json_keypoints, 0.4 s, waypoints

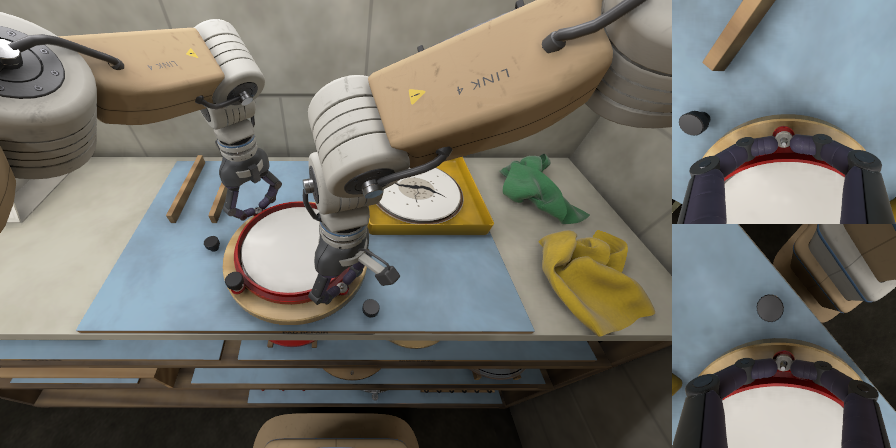R 343 -8 51, 0 0 -100, -71 71 0, 12, tips 0 -15 130, 0 14 131. L 519 163 51, 0 0 -100, 71 -71 0, 11, tips 0 14 130, 0 -14 130. Base. Head 0 49. Camera 109 1 484, 66 0 -75, 0 -100 0
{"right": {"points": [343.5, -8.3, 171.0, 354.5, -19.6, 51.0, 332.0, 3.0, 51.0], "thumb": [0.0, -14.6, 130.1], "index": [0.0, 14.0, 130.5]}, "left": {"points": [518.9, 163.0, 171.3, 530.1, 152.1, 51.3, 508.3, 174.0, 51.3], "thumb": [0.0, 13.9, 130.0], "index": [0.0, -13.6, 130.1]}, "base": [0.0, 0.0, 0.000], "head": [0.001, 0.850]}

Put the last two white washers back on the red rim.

{"right": {"points": [343.9, -7.9, 175.1, 355.2, -18.4, 55.1, 331.9, 2.3, 55.2], "thumb": [0.0, -15.1, 130.0], "index": [0.0, 14.5, 130.5]}, "left": {"points": [518.8, 163.1, 172.5, 530.2, 152.7, 52.5, 507.7, 173.5, 52.4], "thumb": [0.0, 14.9, 129.5], "index": [0.0, -14.1, 130.1]}, "base": [0.0, -0.2, 0.000], "head": [0.003, 0.851]}
